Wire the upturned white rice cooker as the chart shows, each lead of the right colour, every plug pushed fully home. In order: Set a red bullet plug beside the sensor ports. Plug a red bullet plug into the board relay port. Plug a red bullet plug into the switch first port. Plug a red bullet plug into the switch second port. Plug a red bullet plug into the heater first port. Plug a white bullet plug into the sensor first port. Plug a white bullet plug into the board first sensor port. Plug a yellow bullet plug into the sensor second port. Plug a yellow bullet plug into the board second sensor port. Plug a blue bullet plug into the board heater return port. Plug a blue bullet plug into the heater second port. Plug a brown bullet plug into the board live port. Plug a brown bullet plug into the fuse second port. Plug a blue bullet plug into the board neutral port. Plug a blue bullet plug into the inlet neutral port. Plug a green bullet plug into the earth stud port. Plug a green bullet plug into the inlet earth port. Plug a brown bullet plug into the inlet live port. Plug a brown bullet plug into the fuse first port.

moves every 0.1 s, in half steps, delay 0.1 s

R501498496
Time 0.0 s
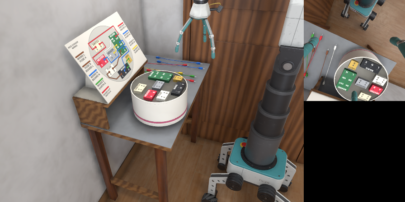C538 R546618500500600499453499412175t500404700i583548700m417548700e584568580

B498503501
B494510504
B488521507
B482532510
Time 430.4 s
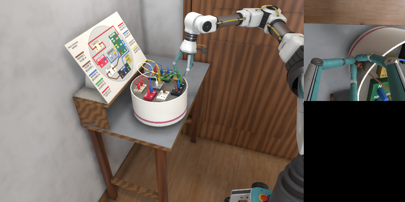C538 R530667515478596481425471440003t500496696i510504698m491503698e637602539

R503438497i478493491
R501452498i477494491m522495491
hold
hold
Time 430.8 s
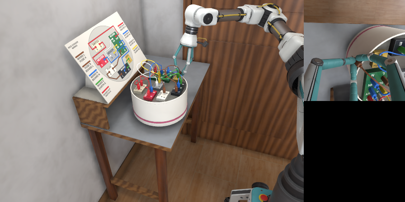C538 R530659515477596481425471440003t500496696i510504698m491503698e637600539

Rt500505499i477494491m522495491
hold
Rm523496491
R503494497t500504499i478495492m522497492
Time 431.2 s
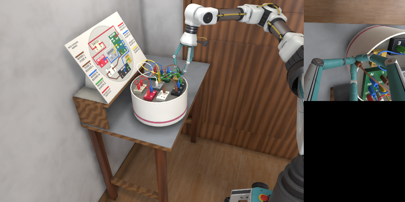C538 R530658515478596481425471440003t500496697i510504699m491503698e636600539

R506476496t500503499i479496492m521497492
R511452491t500501499m520497492
R518422483503512499500t500499500i481497493m519498493
R527400471504528495500e504468493
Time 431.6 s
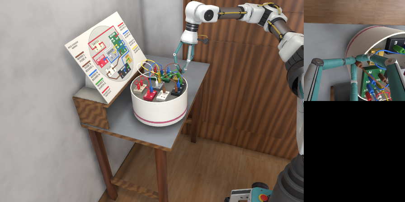C538 R531654515477596481425471440004t500496697i510505699m491504699e637599539

R530398443509554492500t500502500i475494490m524496491e494454492
R527412412511574491500t500503499i474493489m525495490
R521440389513590494500i475494490m524496490
R511464379514598496500t500502500i478496491m522497491
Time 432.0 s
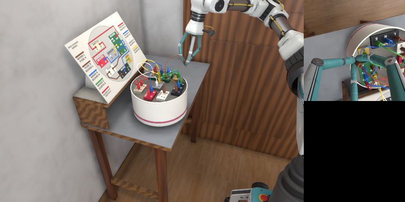C538 R535638506477597493409476465004t500496697i510505699m491504699e636593537

R501484378514604503500t500501500
R493494377515604507500t500500501m522498491e402416459
R486502379515604513500t500499500i479497492m520498492
R478508383515604518500i480498493m519498493
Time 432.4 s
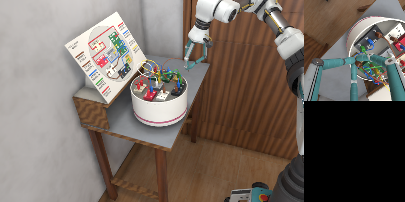C538 R536636487478596515405476518004t500496698i510505699m491504698e623581533

R467514385515602524500t500498500i482498493m518498493
R453518389516600529500t500501500i478495491m522496491e356420388
R438520390516596535500t500503499i474493489m525495490
R424522394517592537500t500510496i481490492m519491492
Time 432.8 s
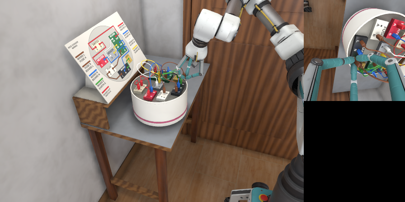C538 R530638470481591536434461564005t500495697i510505699m491504698e600565519

R409526414516576535500
R398530438512556527500
R405528476506532519500i480492492m520492492
R420524507
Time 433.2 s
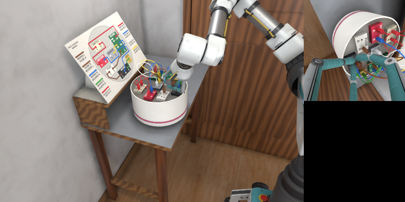C538 R514642457485584552473446580003t500496696i510504698m491503698e577559496

R443522525t500507497e480524497
R465520524i479493491
R482514515m520493491
Rm521493491
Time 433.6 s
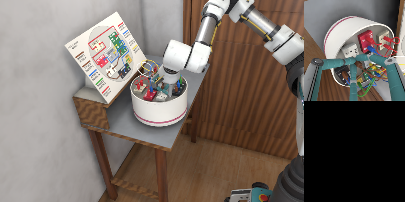C538 R505646460484584553477445580003t500497696i510504698m491503698e571562492

hold
R501498496502500501500m521494491
hold
Ri479493491
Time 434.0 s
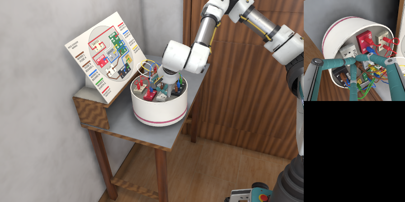C538 R504647461484583553477445580003t500497696i510504698m491503698e571563493

hold
Rt500505498i480494492m520495492
R499500496i480495492m520496492
R500504494503500499500i481495493m519496493
R498510493504500499500t500504499
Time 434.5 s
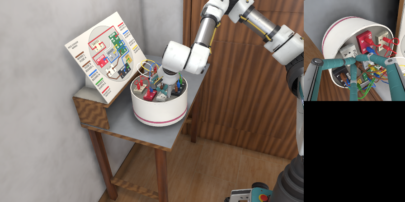C538 R504647461484583553477444580003t500497696i510504698m491503698e571563492

R497512495i481496493m519496493
R499514496504500499500t500503499
R501512498
R501512496m519497493
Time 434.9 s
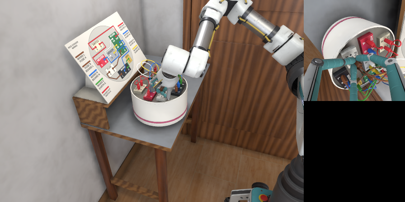C538 R503649461484582555477443579004t500496696i510505699m491503698e569564491

R501512496500500500500
R501510496t500503499
R501508498
R501506498
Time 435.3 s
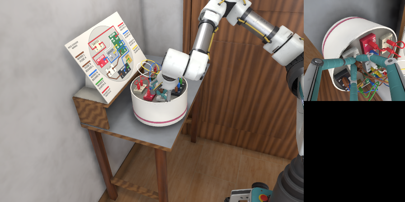C538 R503652460484582555477443579004t500497696i510505699m491504698e568565491

R503506499t500502500
hold
R501504498
hold
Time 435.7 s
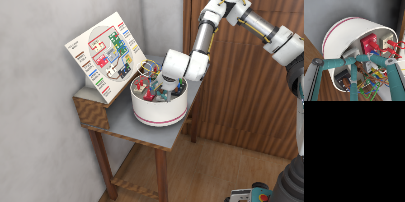C538 R503652460484582555477443579004t500497697i510505699m491504698e568565491

R501502498t500501499m519497493
Ri482496493
Rt500501500i485497495m515497495
Ri494499498m506499498
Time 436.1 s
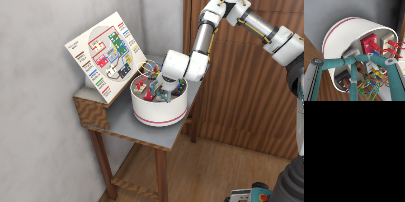C538 R503653460484582555477443579004t500496696i510505699m491504698e568565491

R501498496t500500501i501500500m499500500
Rt500499500i501500500m499501500
R501496496t500497500i501501500m499501500
R503486499496500499500t500497500i501501500m499501500
R502472501492500497500t500496500i503502500m497502500
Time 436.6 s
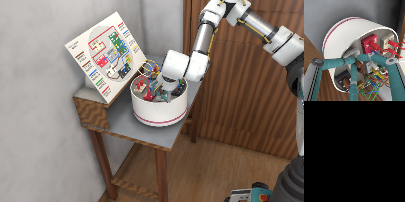C538 R503653460484582555477443579008t500495697i512506699m488505699e568565491

R501458503480500496500t500497500
R501454503471500492500t500494501m499501500
R500460506463500490500t500494501m500501500
R499470510460500488500t500496502i499500500m501501500
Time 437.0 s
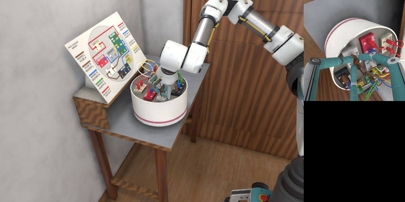C538 R504648460486587548476451583016t500490697i515508699m486507699e571565495

R498482512460500488500t500500501i497499499m503499499e529524552
R496490513463500490500t500510497i486493495m513493495e528524548
R499496508475500494500t500502501i498499501m502499501
R499500504487500496500t500501501i500500502m500500502
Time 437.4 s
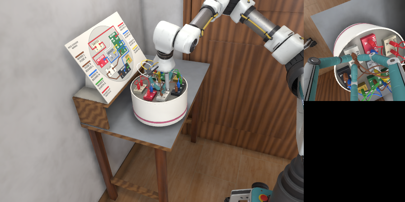C538 R504645461492596527473472592009t500489698i510506697m491505697e577567503

R500502500t500500502i501500503m499501503
R501504498t500504501i497498501m503499501
R501508498t500504500i496498500m504498500
R501514498t500505500i495497500m504497500
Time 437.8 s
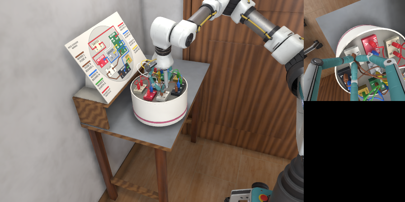C538 R503645461494598521473478594007t500491699i509505700m491505699e578569505

R501518498t500506500i499500500m501500500
R501520496m501500500
R501522496t500503498i495497498m504498498
R501522498t500507496i488492495m511493496
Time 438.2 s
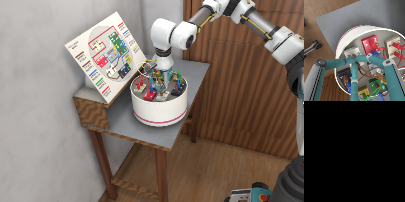C538 R503647461494598521473478594002t500497700i508505700m492506699e577570506

Rt500508496i487492495m512492496
Rt500508497i485492494m513492496
R501510498t500508497i484492493m514492495
Rt500509497i483491493m515491495
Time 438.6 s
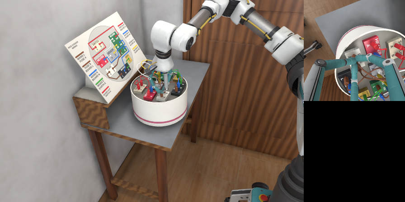C538 R503648461494597521473478594000t500499698i508504700m493504699e577570506

R500504500t500505498i487494495m511493496
R500498500t500498500i493497497m505497499
R500492500t500488501i503503499m496502501
R503488499t500482501i509507499m490506501
R503484499t500484501i510508500m489508501
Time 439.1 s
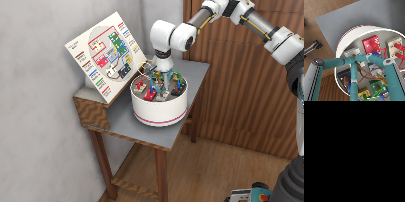C538 R503648461494598521473478594002t500495699i508503699m492503699e577570506

R503480497t500493500i506504500m493504500
Rt500499500m499501500
R501490496t500501500m501499500
hold
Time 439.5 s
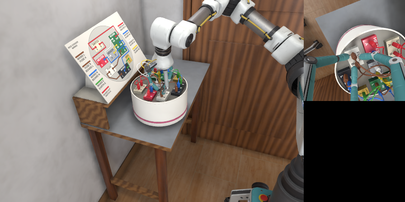C538 R503645461494598521473478594027t500480699i517510699m483510700e577569506

hold
hold
R502476494
R503450491
R504418487502502501500e508464482
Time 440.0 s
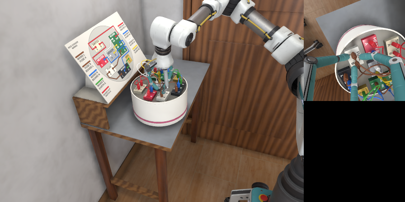C538 R503645461494598521473478594026t500481699i517510699m483509700e577569505

R506398483506502502500t500497500i502501500m497502500e508452471
R506384477513502504500t500491500i507504500m492505500e503442454
R507382467521502507500t500486500i512507501m488507500e501440446
R515392461523502506500t500484500i514508500m486508500e501442441
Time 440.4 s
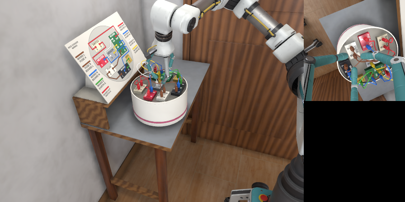C538 R504627459493597525474474593038t500474699i522513699m478513700e579562501

R524406460521502505500t500484500i515509500m485508500e506448449
R530428466516502503500t500484500i515509500m485509500e511456461
R530448472509500503500t500484500i515509500m485509500e518458470
R523470482506500502500t500483500i515508500m485509500
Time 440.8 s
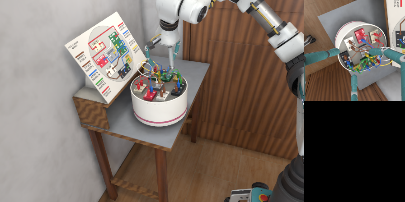C538 R507612454490593536476463590083t500452700i541524700m459524700e580552492

hold
Ri506503500
hold
hold
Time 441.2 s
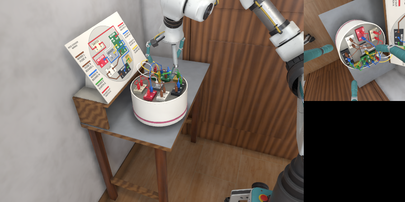C538 R509610453489592537476461589111t500438700i553531700m447531700e582548490

hold
hold
hold
hold
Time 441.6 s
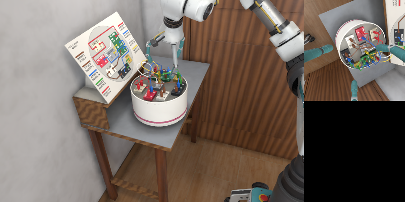C538 R509610453489592537476461589111t500438700i554531700m447531700e582548490

hold
R501498496
hold
hold
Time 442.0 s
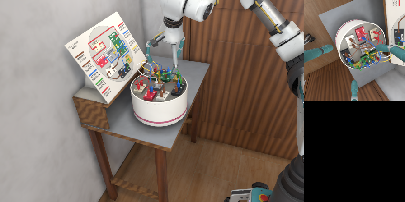C538 R509610453490592537476461589111t500438700i554531700m447531700e582548490

done
